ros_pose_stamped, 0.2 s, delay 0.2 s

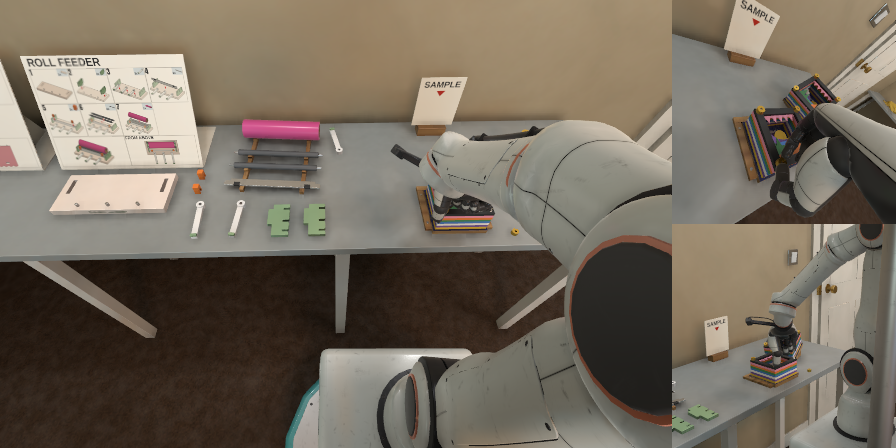R 488 -110 861, 0 0 -100, 69 -72 0, 1, tips 25 50 154, 26 82 156, 9 62 105, -14 57 93, -30 56 84. Base. Head 0 54. Camera 13 156 1473, 58 0 -81, 0 -100 0
pose: {position: {x: 0.4883, y: -0.1099, z: 0.8609}, orientation: {x: 0.928, y: 0.372, z: 0.000, w: 0.001}}
gripper: {position: 0.0007}
thumb: {thumb_x: 0.0249, thumb_y: 0.0498, thumb_z: 0.1538}
index: {index_x: 0.0259, index_y: 0.0817, index_z: 0.1559}
middle: {middle_x: 0.0091, middle_y: 0.0619, middle_z: 0.1050}
ring: {ring_x: -0.0139, ring_y: 0.0573, ring_z: 0.0932}
little: {little_x: -0.0301, little_y: 0.0558, little_z: 0.0838}
base: {forward: 0.0000, left: 0.0000, turn_left: 0.000}
head: {pan: -0.001, tilt: 0.949}

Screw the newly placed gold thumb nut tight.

pose: {position: {x: 0.4872, y: -0.1061, z: 0.8613}, orientation: {x: 0.999, y: 0.051, z: 0.002, w: 0.002}}
gripper: {position: 0.0000}
thumb: {thumb_x: 0.0248, thumb_y: 0.0534, thumb_z: 0.1532}
index: {index_x: 0.0263, index_y: 0.0784, index_z: 0.1551}
middle: {middle_x: 0.0091, middle_y: 0.0619, middle_z: 0.0997}
ring: {ring_x: -0.0139, ring_y: 0.0584, ring_z: 0.0882}
little: {little_x: -0.0297, little_y: 0.0563, little_z: 0.0798}
base: {forward: 0.0001, left: -0.0001, turn_left: 0.000}
